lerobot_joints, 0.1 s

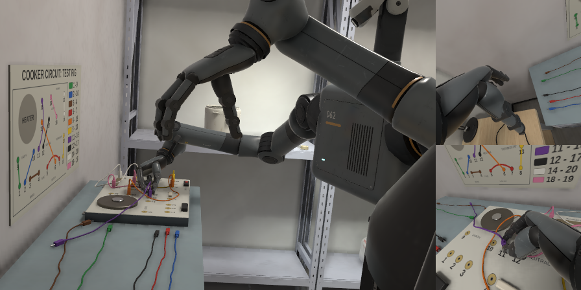R joints -10 56 28 76 99 -74 -7, 441 -577 54, 7 68 -73, 98 -19 -7, 0, tips 14 36 123, 24 57 126, 6 45 64, -14 43 57. L joints 64 71 -31 124 71 -97 60, 547 184 372, 0 0 -100, -100 0 0, 96, tips 17 13 122, 29 -106 123, 6 -107 125, -18 -107 121. Torso joints 689. Base. Camera 769 811 468, -37 -91 -17, -93 36 8
{"right_j1.pos": -9.6, "right_j2.pos": 55.5, "right_j3.pos": 28.1, "right_j4.pos": 76.1, "right_j5.pos": 99.4, "right_j6.pos": -73.8, "right_j7.pos": -7.5, "right_grip.pos": 0, "right_thumb_x.pos": 13.9, "right_thumb_y.pos": 36.0, "right_thumb_z.pos": 123.3, "right_index_x.pos": 24.4, "right_index_y.pos": 56.9, "right_index_z.pos": 125.6, "right_middle_x.pos": 5.6, "right_middle_y.pos": 45.1, "right_middle_z.pos": 63.7, "right_ring_x.pos": -13.5, "right_ring_y.pos": 42.8, "right_ring_z.pos": 56.6, "left_j1.pos": 63.5, "left_j2.pos": 70.6, "left_j3.pos": -30.9, "left_j4.pos": 124.3, "left_j5.pos": 71.2, "left_j6.pos": -97.1, "left_j7.pos": 60.2, "left_grip.pos": 100, "left_thumb_x.pos": 16.9, "left_thumb_y.pos": 12.7, "left_thumb_z.pos": 121.9, "left_index_x.pos": 29.1, "left_index_y.pos": -106.0, "left_index_z.pos": 123.5, "left_middle_x.pos": 5.6, "left_middle_y.pos": -106.9, "left_middle_z.pos": 124.6, "left_ring_x.pos": -18.0, "left_ring_y.pos": -107.0, "left_ring_z.pos": 121.0, "t1.pos": 689.2, "forward.pos": 0.0, "left.pos": 0.0, "turn_left.pos": 0.0}

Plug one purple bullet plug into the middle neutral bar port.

{"right_j1.pos": -9.4, "right_j2.pos": 55.4, "right_j3.pos": 27.9, "right_j4.pos": 75.7, "right_j5.pos": 99.3, "right_j6.pos": -73.7, "right_j7.pos": -7.8, "right_grip.pos": 0, "right_thumb_x.pos": 13.9, "right_thumb_y.pos": 35.0, "right_thumb_z.pos": 123.3, "right_index_x.pos": 24.4, "right_index_y.pos": 57.9, "right_index_z.pos": 125.6, "right_middle_x.pos": 5.6, "right_middle_y.pos": 45.1, "right_middle_z.pos": 63.8, "right_ring_x.pos": -13.5, "right_ring_y.pos": 42.8, "right_ring_z.pos": 56.6, "left_j1.pos": 63.6, "left_j2.pos": 70.5, "left_j3.pos": -31.0, "left_j4.pos": 124.3, "left_j5.pos": 71.1, "left_j6.pos": -97.1, "left_j7.pos": 60.2, "left_grip.pos": 100, "left_thumb_x.pos": 16.9, "left_thumb_y.pos": 12.7, "left_thumb_z.pos": 121.9, "left_index_x.pos": 29.1, "left_index_y.pos": -106.0, "left_index_z.pos": 123.5, "left_middle_x.pos": 5.6, "left_middle_y.pos": -106.9, "left_middle_z.pos": 124.6, "left_ring_x.pos": -18.0, "left_ring_y.pos": -107.0, "left_ring_z.pos": 121.0, "t1.pos": 689.1, "forward.pos": 0.0, "left.pos": 0.0, "turn_left.pos": 0.0}
